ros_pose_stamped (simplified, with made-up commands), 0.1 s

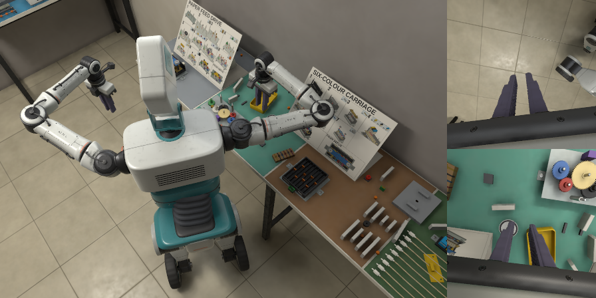R 310 -406 920, 1 1 -100, 89 45 1, 29. L 470 260 937, 0 0 -100, -69 -72 0, 19. Base. Camera -719 -53 2150, 56 -9 -82, -23 -97 -6
right_pose: {position: {x: 0.3097, y: -0.4062, z: 0.9204}, orientation: {x: 0.524, y: 0.852, z: 0.006, w: 0.001}}
right_gripper: {position: 0.0290}
left_pose: {position: {x: 0.4695, y: 0.2599, z: 0.9373}, orientation: {x: 0.928, y: -0.373, z: 0.000, w: 0.000}}
left_gripper: {position: 0.0185}
base: {forward: 0.0000, left: 0.0000, turn_left: 0.000}

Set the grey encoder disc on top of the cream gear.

right_pose: {position: {x: 0.3024, y: -0.4479, z: 0.9014}, orientation: {x: 0.525, y: 0.851, z: 0.001, w: 0.003}}
left_pose: {position: {x: 0.4696, y: 0.2599, z: 0.9372}, orientation: {x: 0.928, y: -0.373, z: -0.001, w: -0.001}}
